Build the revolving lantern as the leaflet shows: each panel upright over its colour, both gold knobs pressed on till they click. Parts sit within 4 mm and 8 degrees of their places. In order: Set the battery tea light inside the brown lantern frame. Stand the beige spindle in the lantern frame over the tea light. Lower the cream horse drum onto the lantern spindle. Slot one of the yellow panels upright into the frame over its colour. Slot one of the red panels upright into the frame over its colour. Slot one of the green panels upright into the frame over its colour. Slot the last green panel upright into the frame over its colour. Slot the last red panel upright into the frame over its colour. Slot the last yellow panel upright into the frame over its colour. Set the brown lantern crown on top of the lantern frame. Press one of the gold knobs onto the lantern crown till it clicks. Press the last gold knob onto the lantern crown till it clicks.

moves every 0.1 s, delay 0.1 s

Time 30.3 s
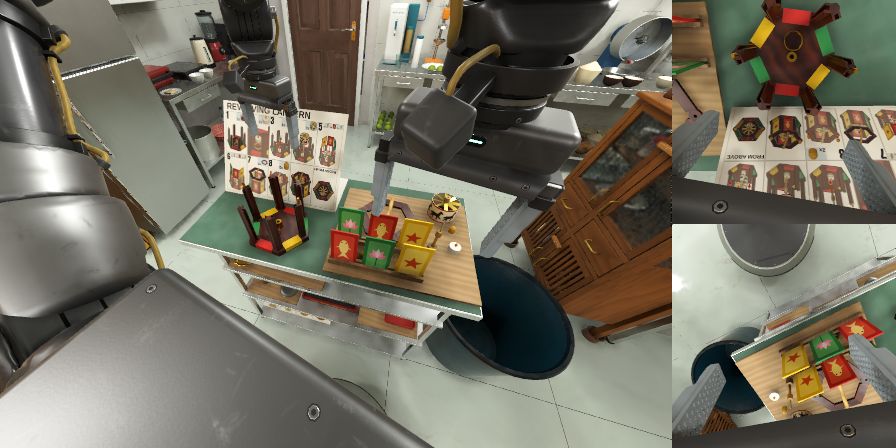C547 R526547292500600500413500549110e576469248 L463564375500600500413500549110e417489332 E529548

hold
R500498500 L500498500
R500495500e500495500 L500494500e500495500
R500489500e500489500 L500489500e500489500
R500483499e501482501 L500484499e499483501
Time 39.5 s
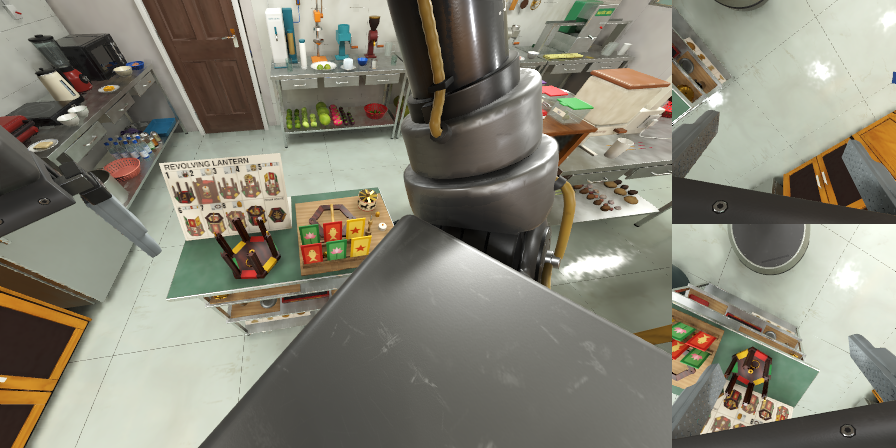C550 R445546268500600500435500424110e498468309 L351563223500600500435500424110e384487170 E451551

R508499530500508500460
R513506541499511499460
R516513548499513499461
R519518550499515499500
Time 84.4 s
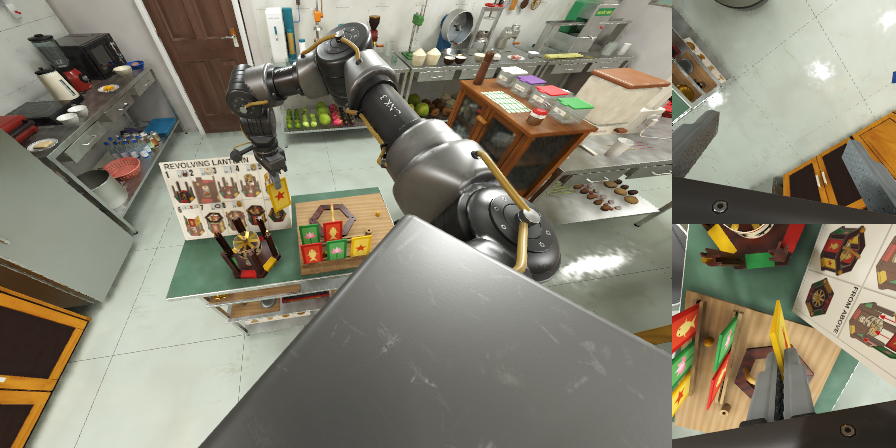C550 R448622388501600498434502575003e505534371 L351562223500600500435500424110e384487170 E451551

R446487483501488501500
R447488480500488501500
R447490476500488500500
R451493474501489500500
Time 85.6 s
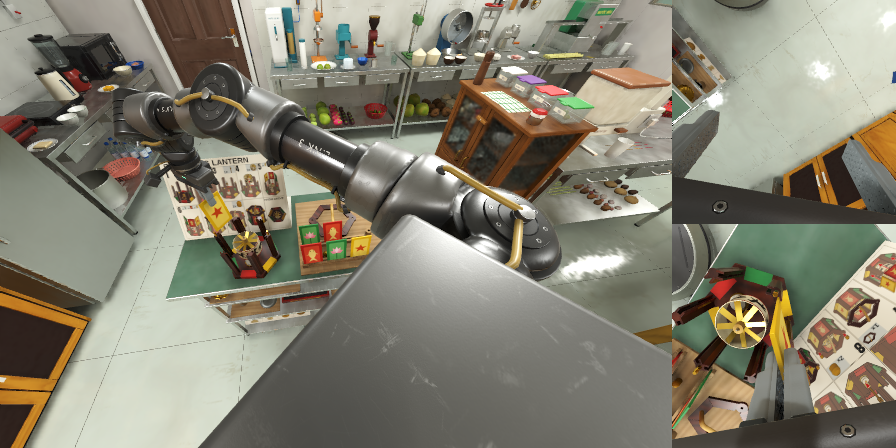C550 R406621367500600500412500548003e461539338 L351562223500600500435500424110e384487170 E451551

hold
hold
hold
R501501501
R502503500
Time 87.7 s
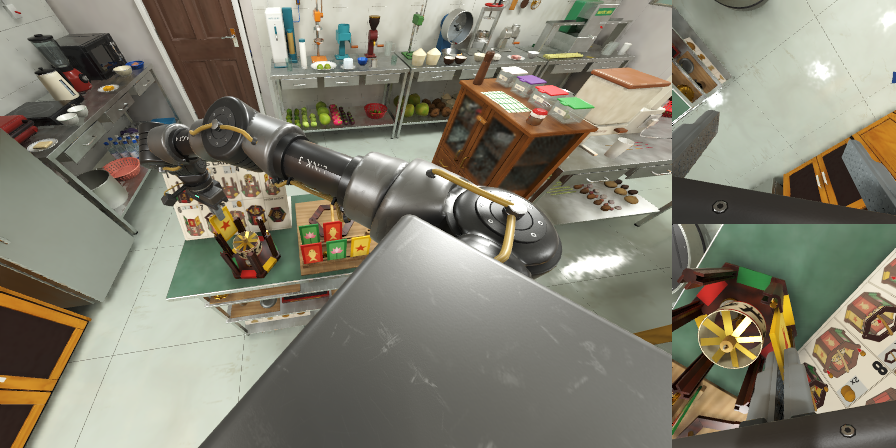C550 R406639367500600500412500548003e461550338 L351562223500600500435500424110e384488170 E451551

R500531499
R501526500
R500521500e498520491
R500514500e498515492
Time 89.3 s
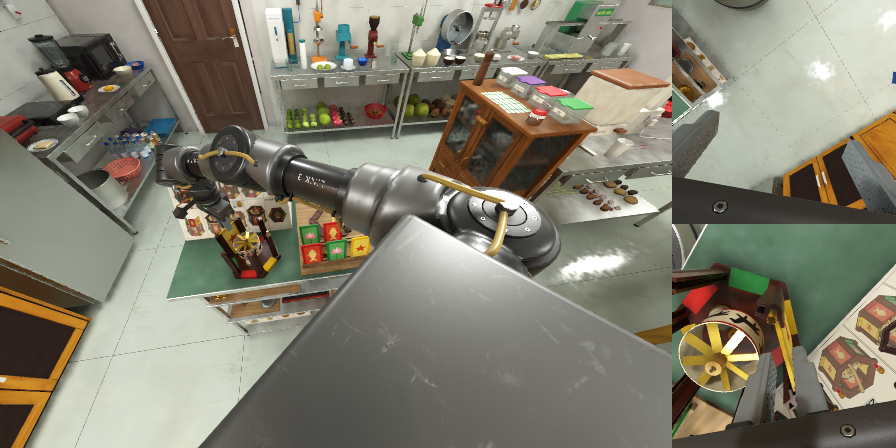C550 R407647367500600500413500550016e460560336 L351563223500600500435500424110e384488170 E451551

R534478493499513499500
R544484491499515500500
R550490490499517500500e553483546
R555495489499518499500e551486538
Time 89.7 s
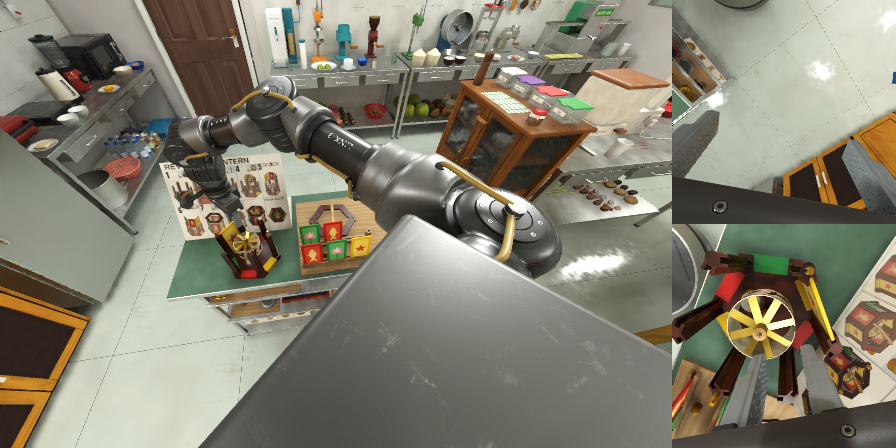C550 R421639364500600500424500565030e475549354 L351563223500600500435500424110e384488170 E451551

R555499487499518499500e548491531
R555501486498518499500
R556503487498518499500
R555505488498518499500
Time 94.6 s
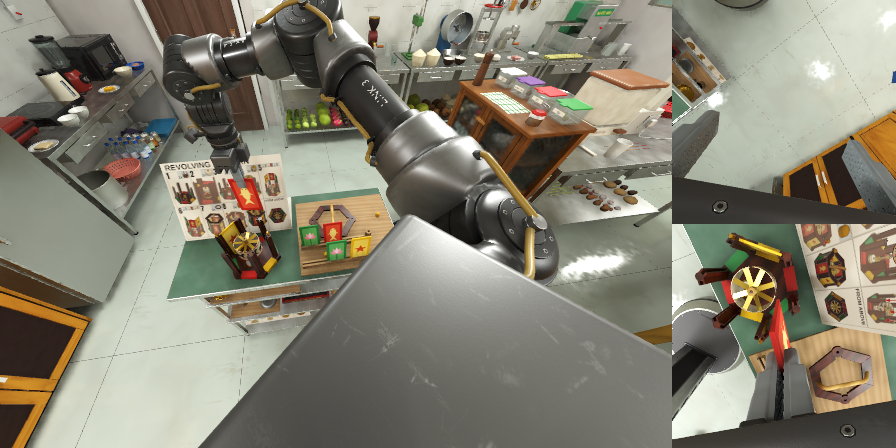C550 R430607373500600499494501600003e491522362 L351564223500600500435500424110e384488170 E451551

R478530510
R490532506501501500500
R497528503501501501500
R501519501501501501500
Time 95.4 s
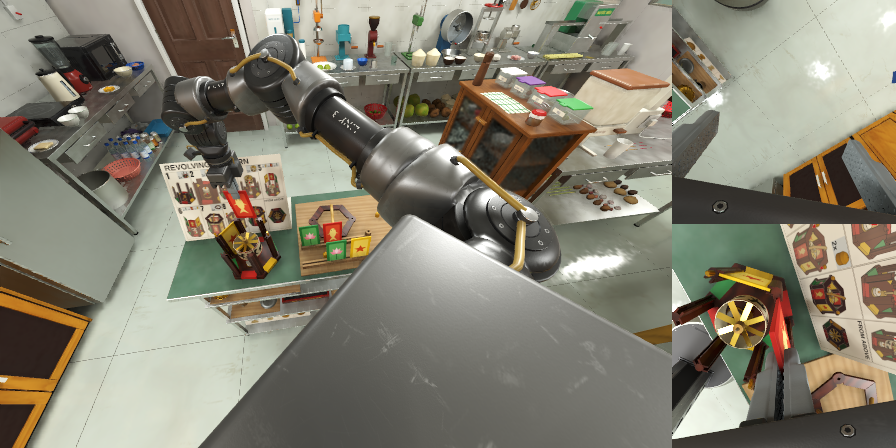C550 R422622377500600500497500600003e478535356 L351564223500600500435500424110e384488170 E451551

R500500500
hold
R501502500
R501504500
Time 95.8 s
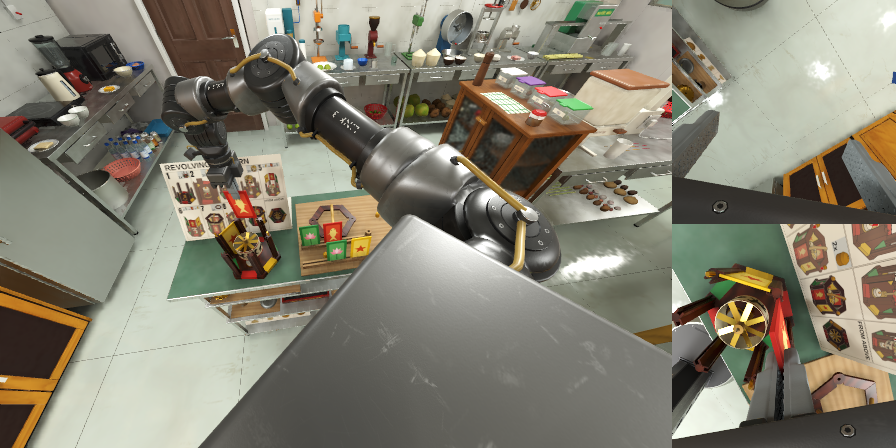C550 R422622377500600500497500600003e478535356 L351564223500600500435500424110e384488170 E451551

R501506500
R500506500
R500506500
R500505500
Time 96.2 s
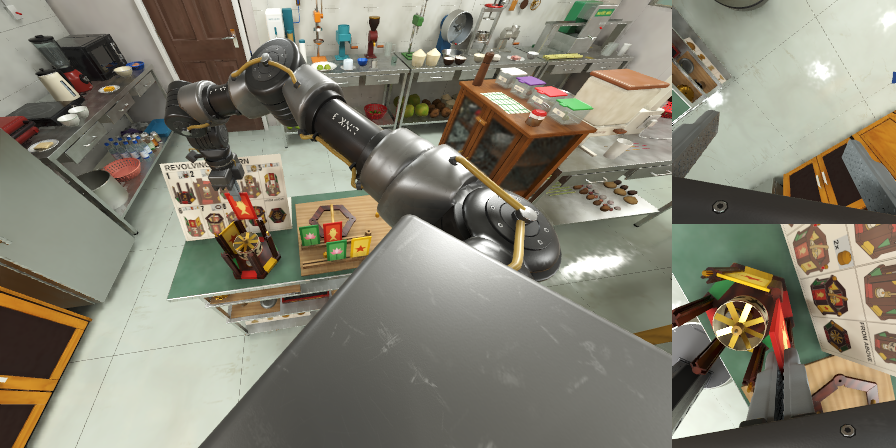C550 R422625377500600500497500600003e478536356 L351564223500600500435500424110e384488170 E451551

hold
R500501499
hold
hold
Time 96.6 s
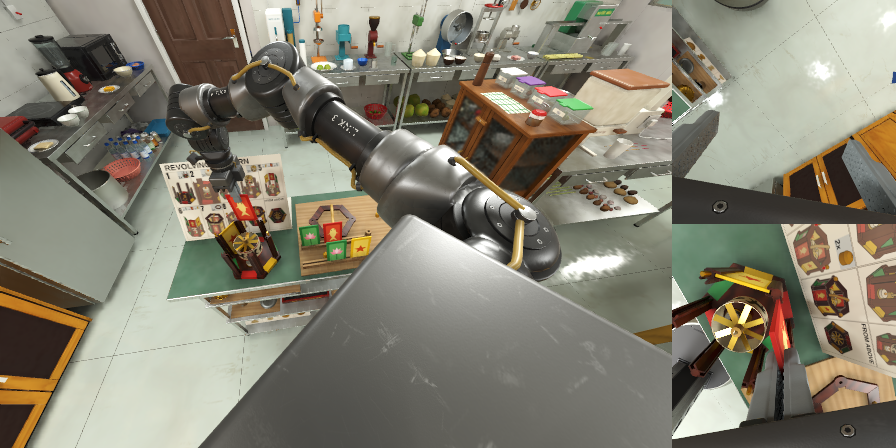C550 R422626377500600500497500600003e478537356 L351564223500600500435500424110e384488170 E451551

R501507500
R501514500
R501524500
R500529500
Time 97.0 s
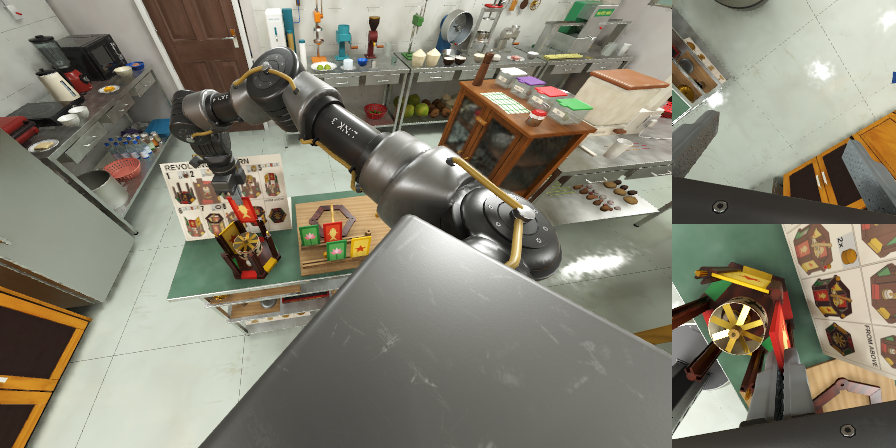C550 R422630377500600500497500600003e478539356 L351564223500600500435500424110e384488170 E451551

R500533500
R500533500
R499533500500500500500
R500531500
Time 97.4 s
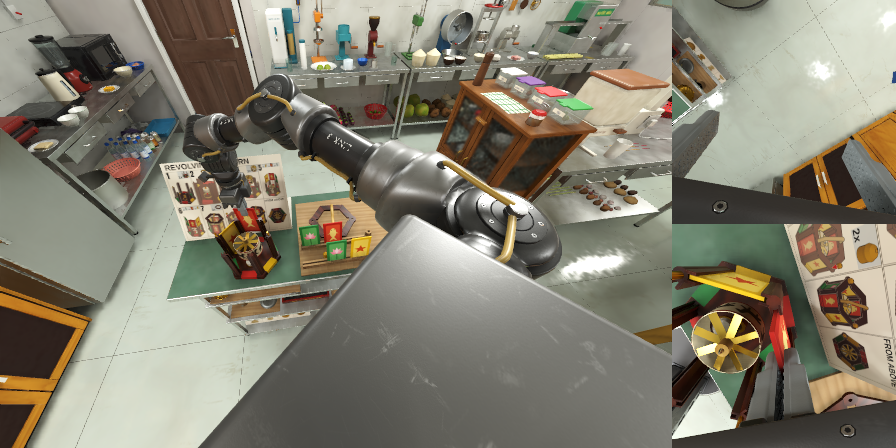C550 R422643377500600500497500600003e476548355 L351564223500600500435500424110e384488170 E451551

R500526500
R500520500
R500514500
R501509500
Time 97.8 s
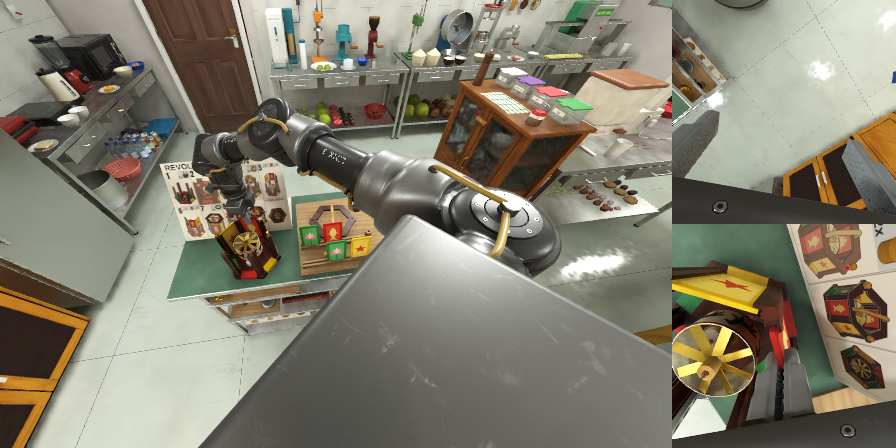C550 R422654377500600500497500600003e474557353 L351564223500600500435500424110e384488170 E451551

R501505500
R500503500500500500513
hold
hold
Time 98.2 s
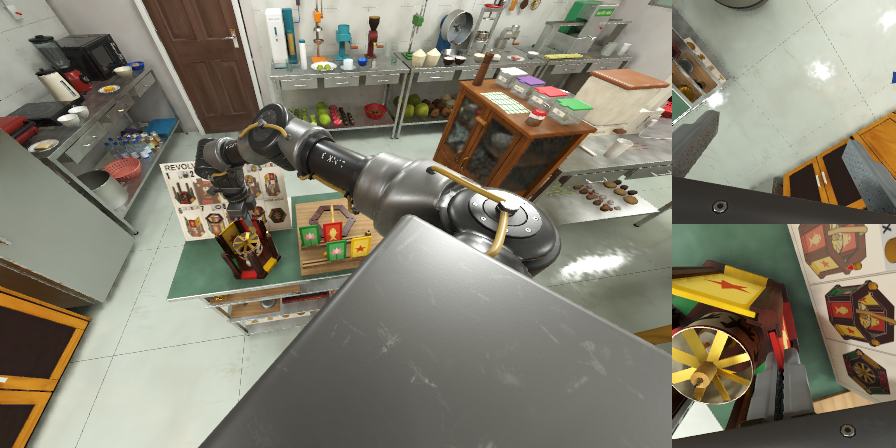C550 R422656377500600500497500600004e473559352 L351564223500600500435500424110e384488170 E451551

hold
R500499500
R501492500
R501483500
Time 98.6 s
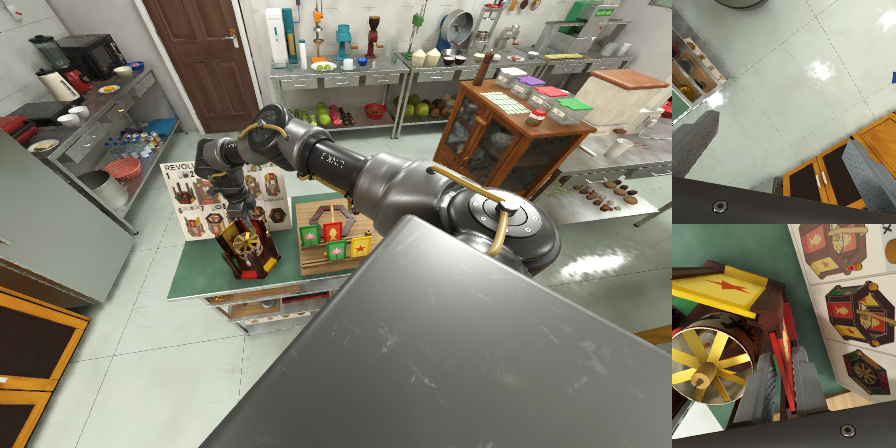C550 R422656377500600500497500600016e473559352 L351564223500600500435500424110e384488170 E451551

R503471500
R509465498499499500514
R524468497499497500500
R540477496499496500500
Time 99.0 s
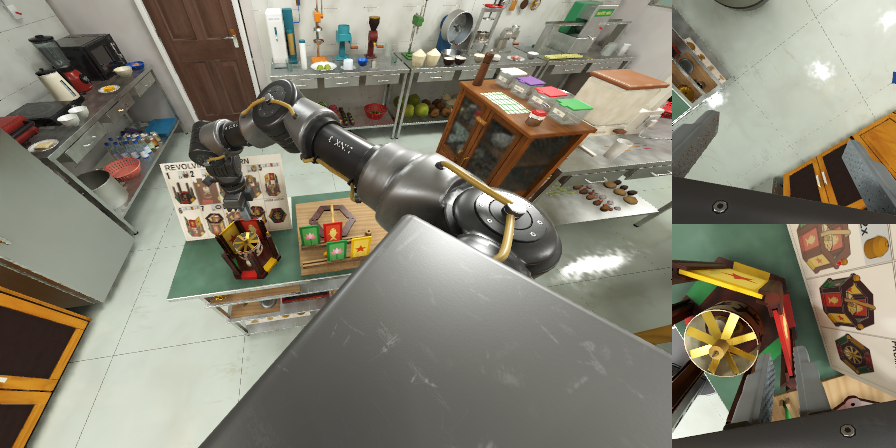C550 R425644376500600500496500600026e477550356 L351564223500600500435500424110e384488170 E451551

R551487495499496500500
R556494495498496500500
R558500494498496499500
R557503494498496499500e552493520
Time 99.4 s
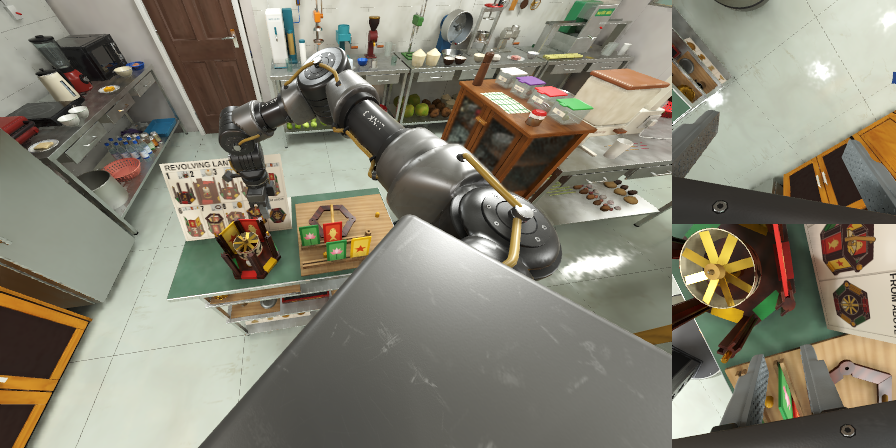C550 R445639374500600499490501600030e497542369 L351564223500600500435500424110e384488170 E451551

R555506493498497499500
R553508493498497499500
R546510495499497499500
R535511496499497500500
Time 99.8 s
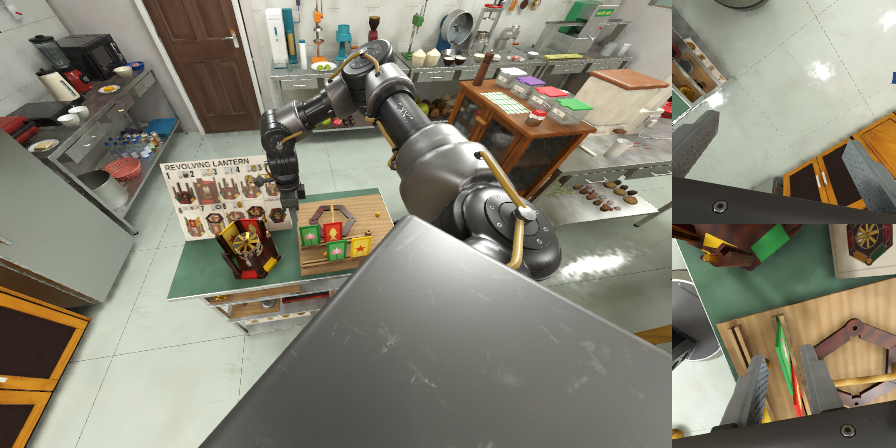C550 R467641372501600497486503599030e518541376 L351564223500600500435500424110e384488170 E451551

R523512497
R512510499499499500500
R504506499
hold
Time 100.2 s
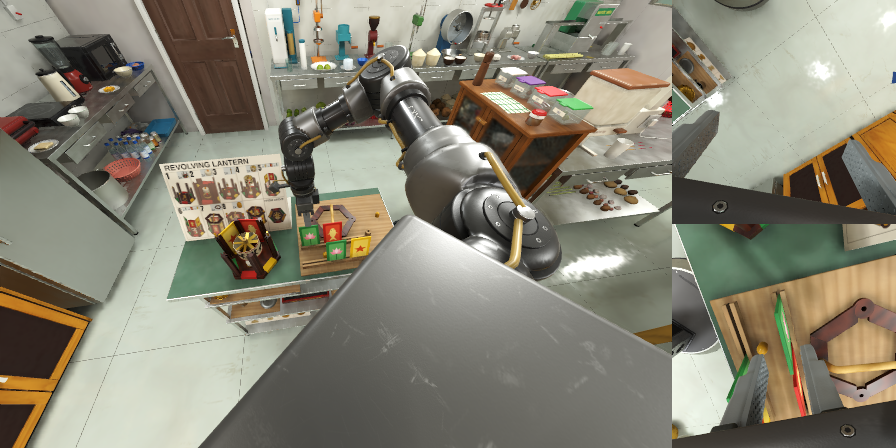C550 R476646371500600496483504598030e526543378 L351563223500600500435500424110e384488170 E451551

hold
hold
R499507501
R499516501
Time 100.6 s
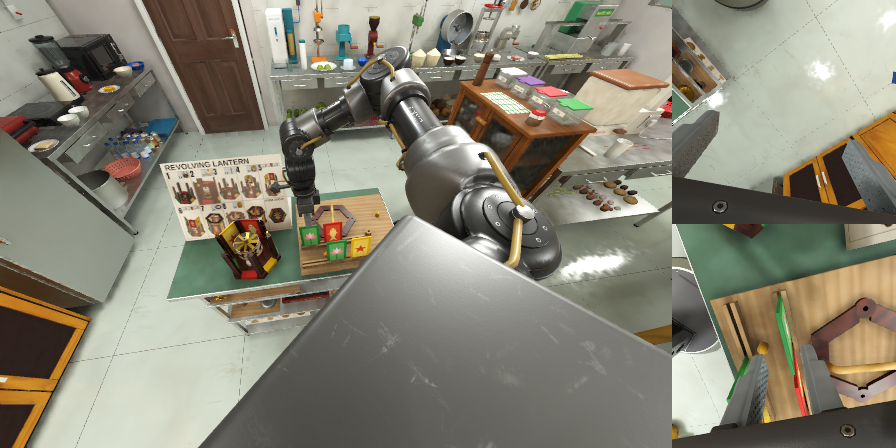C550 R476646371500600496483504598030e527544378 L351564223500600500435500424110e384488170 E451551

R499523501
R500525500
R500521499
R500514499
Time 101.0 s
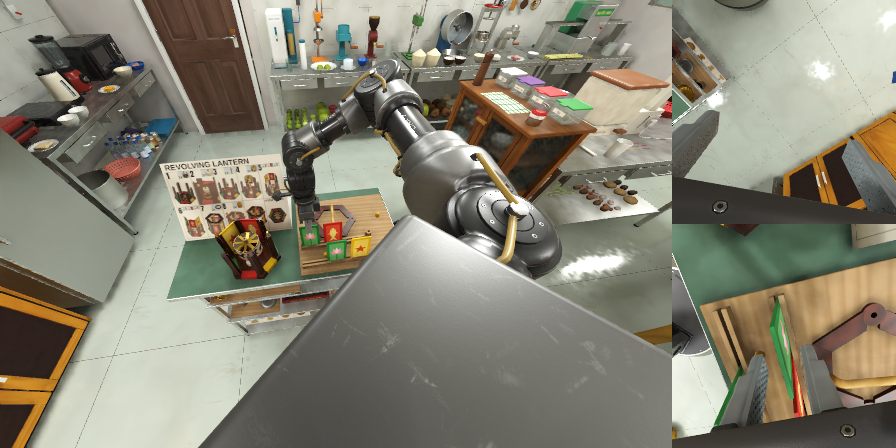C550 R476656371501600496483505598030e525549378 L351564223500600500435500424110e384488170 E451551

R500507499
hold
hold
R500499500500500500470
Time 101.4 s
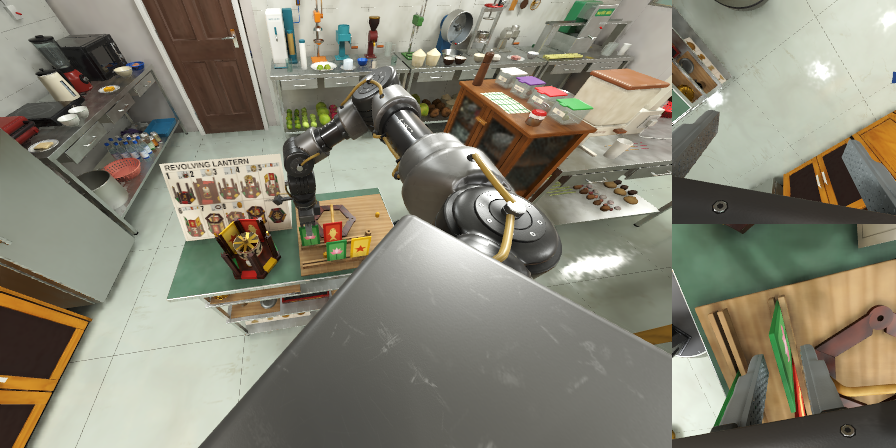C550 R475658371500600496483504598030e524552378 L351564223500600500435500424110e384488170 E451551

hold
hold
hold
hold
hold
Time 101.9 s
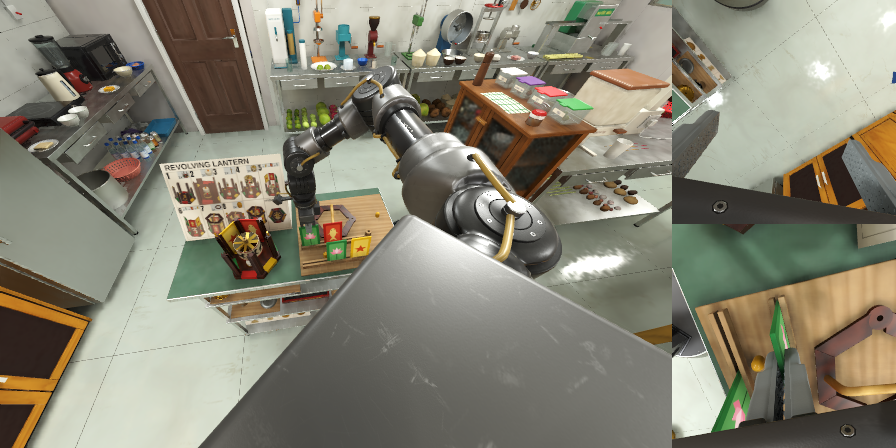C550 R475658371501600496483504598003e524551378 L351564223500600500435500424110e384488170 E451551

hold
hold
R500492501
R499482501
R497474501500505500500
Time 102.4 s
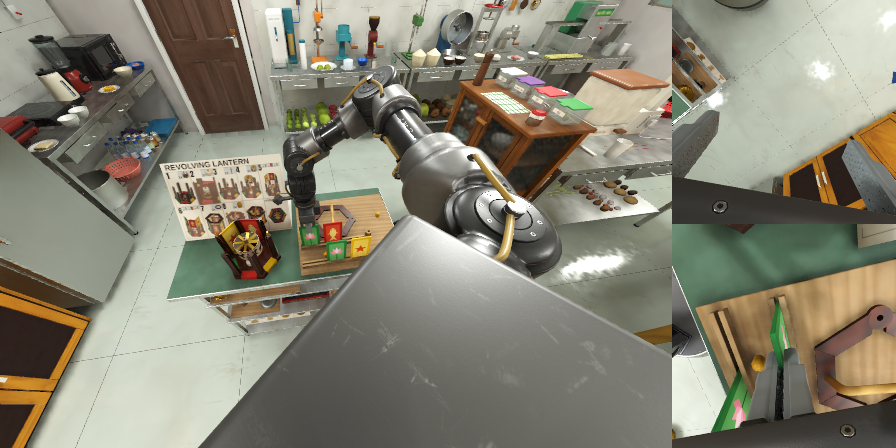C550 R476657371501600495483505598003e524551378 L351564223500600500435500424110e384488170 E451551

R494470500501511500500
R489470499501516499500
R484472498501518499500
R481474498500520500500
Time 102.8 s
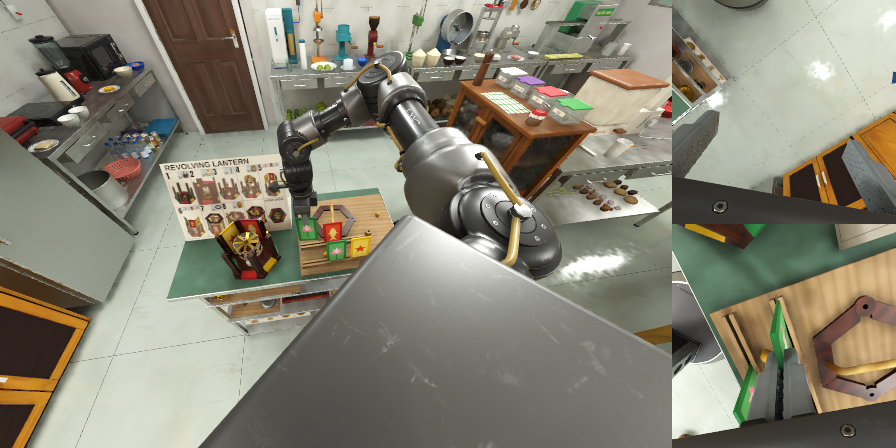C550 R473646371500600496496504600003e525545378 L351564223500600500435500424110e384488170 E451551

R480475498500520500500
R479476498501520500500
R479477498501520499500
R478477498501520500500
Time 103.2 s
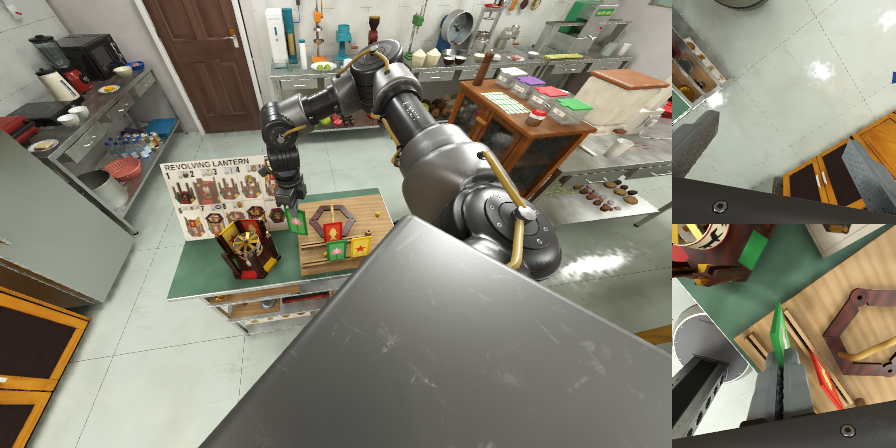C550 R465635370499600497525503597003e520540376 L351564223500600500435500424110e384488170 E451551

R477478498501520500500
R476479498501520500500e480487493
R475479498501520499500e476480490
R476480498501520499500e476482489
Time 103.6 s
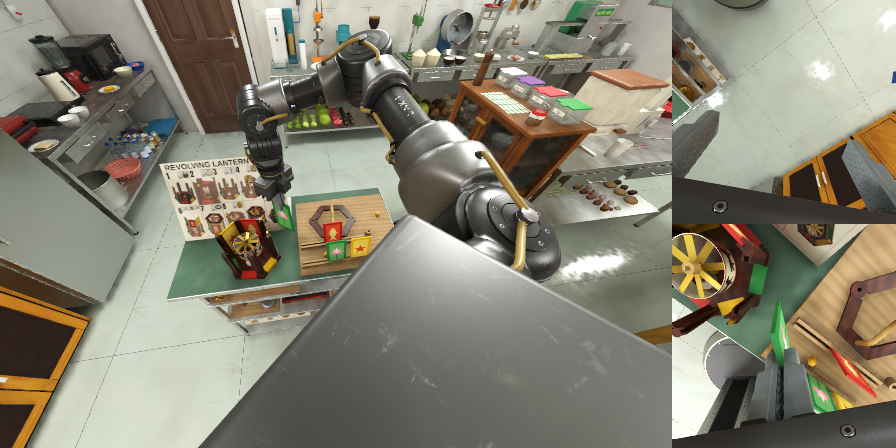C550 R455626369499600499552502586003e513536374 L351564223500600500435500424110e384488170 E451551

R474481498501520499500e477486489
R473485497500520500500e474487487
R473490497501519500500e473489486
R478501498501516500500e476499489
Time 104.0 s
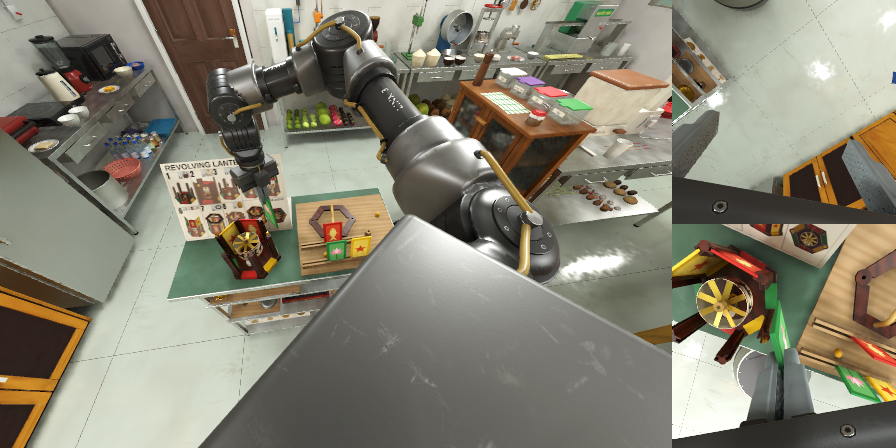C550 R445619369500600499574501567003e503529369 L351564223500600500435500424110e384488170 E451551

R485511499501512500500
R493514500500507500500
R498511500
R501505501
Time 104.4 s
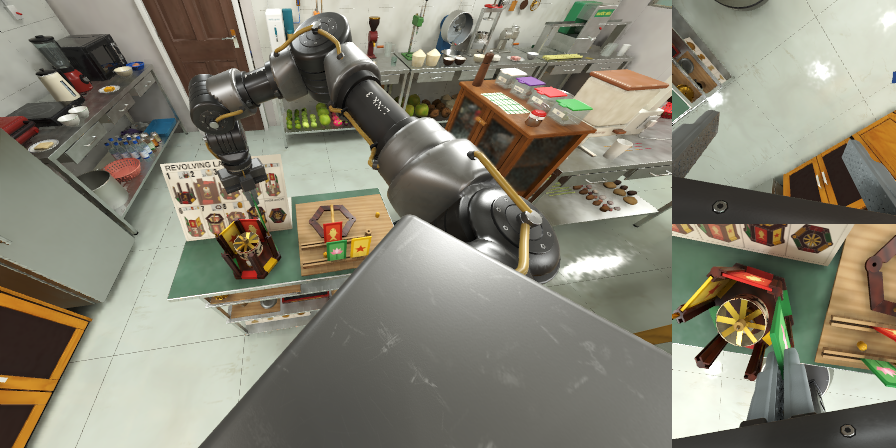C550 R438621368500600500585499553003e495531366 L351564223500600500435500424110e384488170 E451551

R501502500
hold
hold
hold
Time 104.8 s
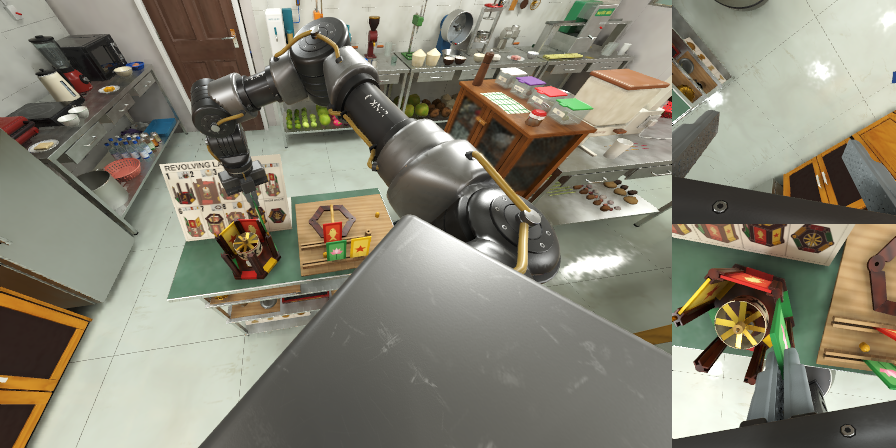C550 R438623368500600500585500552003e495532366 L351564223500600500435500424110e384488170 E451551

R500502500
R501504500
R501506500
R500505500
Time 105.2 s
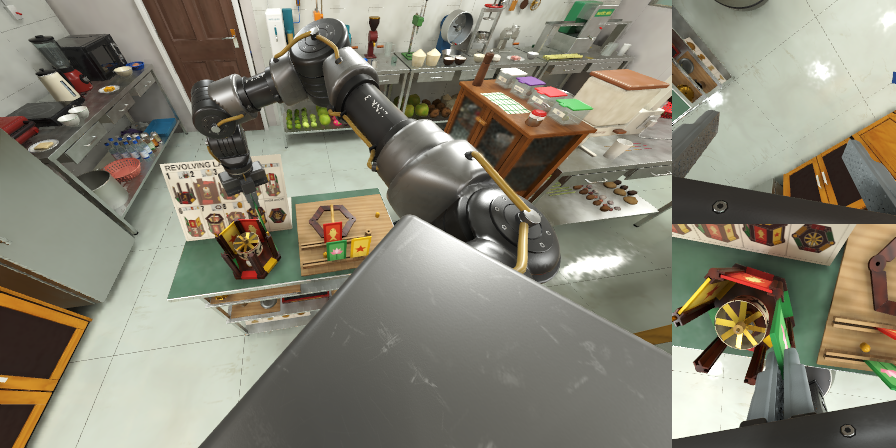C550 R438624368500600500585500553003e495532366 L351564223500600500435500424110e384488170 E451551

R500505500
R500504500
R500503500
hold
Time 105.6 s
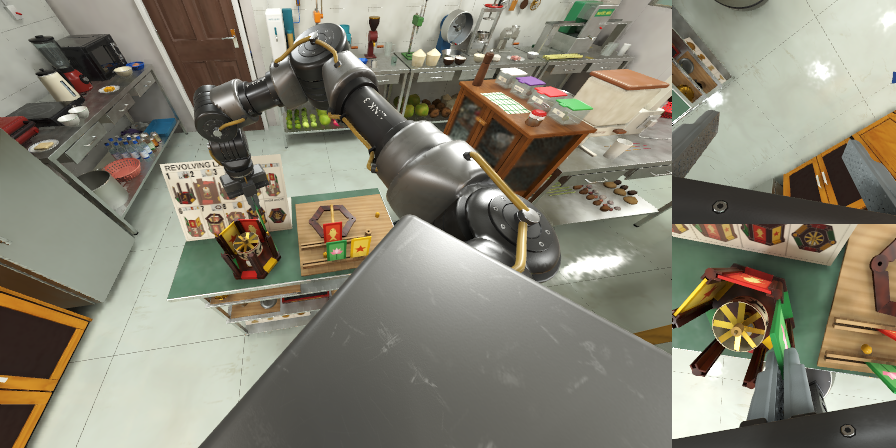C550 R438626368500600500585500553003e495534367 L351564223500600500435500424110e384488170 E451551

hold
hold
R500507500
R500514500
R500523500
